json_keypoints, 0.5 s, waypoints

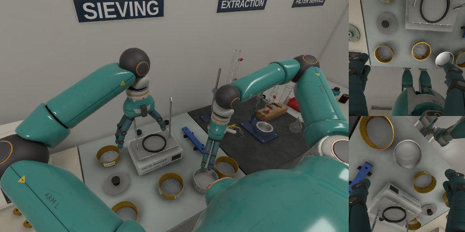R 338 -106 201, 1 7 -100, -69 72 4, 126, tips 0 -75 146, 12 74 147, -12 74 147. L 423 119 312, 0 0 -100, 0 -100 0, 126, tips 0 75 145, 12 -74 147, -12 -74 147. Base. Camera 12 249 729, 67 -40 -63, -49 -87 4
{"right": {"points": [336.6, -115.3, 320.9, 389.1, -158.7, 198.1, 287.6, -53.8, 204.5], "thumb": [0.0, -74.9, 145.6], "index": [11.5, 73.6, 146.7], "middle": [-11.5, 73.6, 146.7]}, "left": {"points": [422.4, 119.4, 432.3, 422.7, 46.2, 312.4, 422.7, 192.3, 312.2], "thumb": [0.0, 75.1, 145.4], "index": [11.5, -74.0, 146.6], "middle": [-11.5, -74.0, 146.6]}, "base": [0.0, 0.0, 0.000]}

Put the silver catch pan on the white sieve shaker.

{"right": {"points": [324.7, -104.0, 306.0, 381.2, -148.2, 185.2, 268.8, -54.9, 186.8]}, "left": {"points": [422.7, 119.4, 432.4, 423.0, 46.2, 312.5, 422.9, 192.3, 312.3]}, "base": [-0.2, -0.1, 0.000]}
